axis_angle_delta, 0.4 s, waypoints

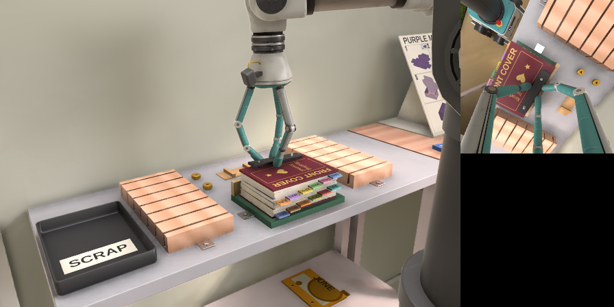R 498 -178 859, -3 -1 -100, 100 1 -3, 25, tips 0 -21 199, 14 10 198, -14 11 198. Base. Camera -93 255 1144, 81 -47 -35, -51 -86 -2

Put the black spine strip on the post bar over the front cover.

position: 0.0 0.0 -0.1; gripper: 4.7; thumb: 0.0 -0.9 0.0; index: 1.3 0.5 0.1; middle: -1.2 0.4 0.1
